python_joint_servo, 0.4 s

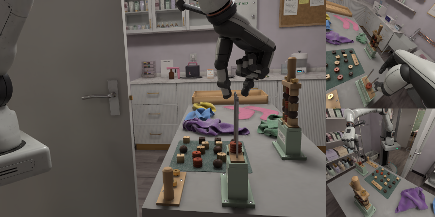R joints 58 29 76 18 65 -72, 531 -505 1082, 4 13 -99, 96 -28 0, 19, tips 21 38 176, 21 95 178, 9 62 97, -14 59 86, -31 58 78. Torso joints 526. Base. Camera -71 -904 1187, 65 74 -20, 74 -67 -5
arm.servo_j([1.008, 0.510, 1.319, 0.314, 1.129, -1.252])
arm.gripper.move(0.019)
arm.move_thumb(0.021, 0.038, 0.176)
arm.move_index(0.021, 0.095, 0.178)
arm.move_middle(0.009, 0.062, 0.097)
arm.move_ring(-0.014, 0.059, 0.086)
arm.move_little(-0.031, 0.058, 0.078)
torso.move(0.526)
base.move(0.000, 0.000, 0.000)

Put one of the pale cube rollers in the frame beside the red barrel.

arm.servo_j([0.948, 0.437, 1.357, 0.283, 1.279, -1.413])
arm.move_middle(0.009, 0.060, 0.102)
arm.move_ring(-0.014, 0.058, 0.093)
arm.move_little(-0.030, 0.057, 0.082)
